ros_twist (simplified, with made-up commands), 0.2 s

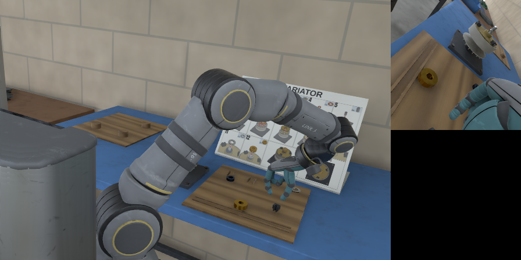R 431 -182 53, 1 0 -100, 25 97 0, 13, tips 13 21 104, 13 58 105, 5 37 62. Base. Camera -340 -296 456, 86 40 -32, 45 -89 9

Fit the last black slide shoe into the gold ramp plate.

twist: {linear: {x: 0.000, y: 0.000, z: 0.000}, angular: {x: 0.00, y: 0.00, z: 0.00}}
gripper: {position: 0.013}
thumb: {thumb_x: 0.000, thumb_y: 0.000, thumb_z: 0.000}
index: {index_x: 0.000, index_y: 0.000, index_z: 0.000}
middle: {middle_x: 0.000, middle_y: 0.000, middle_z: 0.000}
cmd_vel: {linear: {x: 0.000, y: 0.000}, angular: {z: 0.00}}
